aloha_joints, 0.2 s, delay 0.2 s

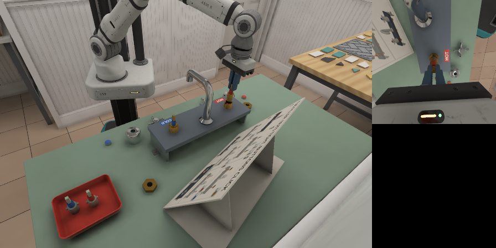R joints -51 39 66 0 75 -63, 467 505 993, 0 0 -100, -91 -42 0, 7. Torso joints 421. Camera 1096 201 1414, -72 15 -68, 16 99 5
[-0.892, 0.680, 1.159, 0.000, 1.302, -1.107, 0.07, 0.421]

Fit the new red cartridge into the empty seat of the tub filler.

[-0.894, 0.685, 1.173, 0.000, 1.282, -1.106, 0.00, 0.421]
